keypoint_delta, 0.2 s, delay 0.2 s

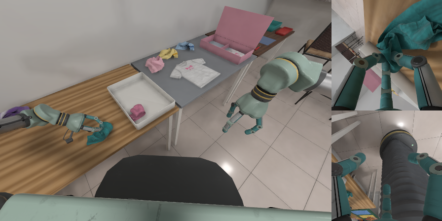R 276 427 263, -15 98 -10, 1 -10 -100, 89, tips 0 -53 147, 46 26 146, -46 26 147. L -350 584 344, 73 67 14, -66 74 -12, 3, tips 0 15 147, 6 -4 146, -5 -5 146. Base. Head 3 52. Camera 1427, 0 79 62, 100 0 0

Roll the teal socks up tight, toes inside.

R500500500501501505501500496t500500500i500501500m500501500 L484512493508490513501496513t500487494i486509491m513509491 B500500500
